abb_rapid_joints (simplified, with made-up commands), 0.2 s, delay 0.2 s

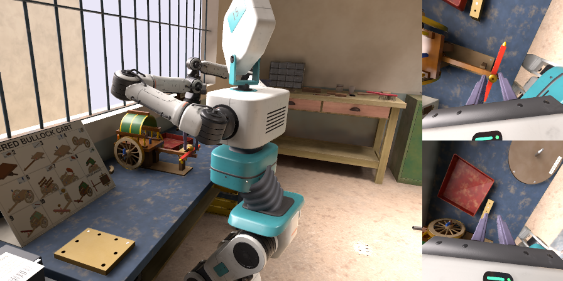R joints 110 43 -90 99 -73 101 -62, 450 -200 988, 0 0 -100, -87 -49 0, 26. L joints 109 17 -91 121 -72 85 54, 292 17 921, 1 0 -100, -75 -66 -1, 35. Torso joints 274. Base. Camera -435 969 1334, 52 -80 -31, -83 -56 4
T_ROB_R: MoveAbsJ [110.4,42.9,-90.1,98.7,-73.0,101.0,-61.7], v10, fine, tool0;
T_ROB_R: g_MoveTo 26.1;
T_ROB_L: MoveAbsJ [109.5,17.0,-90.6,120.6,-72.1,85.4,54.1], v10, fine, tool0;
T_ROB_L: g_MoveTo 35.2;
Set_torso [274.3];
Set_base [0.0,0.0,0.0];

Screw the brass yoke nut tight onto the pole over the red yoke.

T_ROB_R: MoveAbsJ [110.4,43.0,-90.1,98.8,-73.0,101.0,-61.6], v10, fine, tool0;
T_ROB_L: MoveAbsJ [111.9,16.7,-92.7,120.3,-70.6,83.4,70.9], v50, fine, tool0;
